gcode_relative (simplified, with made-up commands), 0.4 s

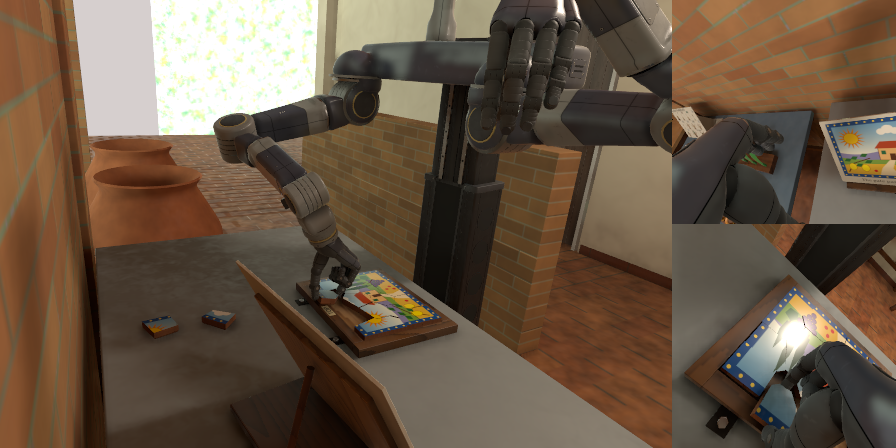R 297 9 33, 18 -3 -98, -98 7 -19, 26, tips 15 18 124, 14 73 126, 6 45 63, -10 42 56, -22 41 51. L 402 411 442, 0 0 -100, -87 -50 0, 96, tips 15 12 123, 21 -106 124, 4 -106 125, -13 -107 122, -28 -104 102. Base. Camera 829 689 475, -59 -74 -32, -79 61 6

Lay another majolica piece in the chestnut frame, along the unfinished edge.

T1 G91 G1 X3.7 Y-0.8 Z1.1 A0.3 B3.7 C0.1 S29.8
T1 M100 (thumb) -0.8 -16.5 2.5
T1 M100 (index) -2.6 16.9 2.8
